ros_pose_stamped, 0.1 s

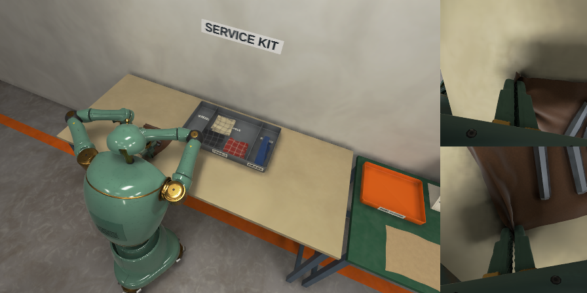R 375 61 24, 10 -4 -99, 94 -32 10, 5. L 399 249 27, -24 8 -97, 91 -32 -26, 2. Base. Camera -352 -580 1287, 60 17 -78, 36 -93 7
right_pose: {position: {x: 0.3753, y: 0.0613, z: 0.0238}, orientation: {x: 0.811, y: 0.583, z: 0.027, w: 0.045}}
right_gripper: {position: 0.0051}
left_pose: {position: {x: 0.3985, y: 0.2491, z: 0.0269}, orientation: {x: -0.808, y: -0.575, z: 0.075, w: 0.105}}
left_gripper: {position: 0.0023}
base: {forward: 0.0000, left: 0.0000, turn_left: 0.000}

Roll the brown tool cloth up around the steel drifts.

right_pose: {position: {x: 0.3775, y: 0.0612, z: 0.0260}, orientation: {x: 0.808, y: 0.587, z: 0.025, w: 0.042}}
right_gripper: {position: 0.0065}
left_pose: {position: {x: 0.3999, y: 0.2492, z: 0.0296}, orientation: {x: -0.806, y: -0.579, z: 0.072, w: 0.102}}
left_gripper: {position: 0.0000}
base: {forward: 0.0000, left: 0.0002, turn_left: 0.000}
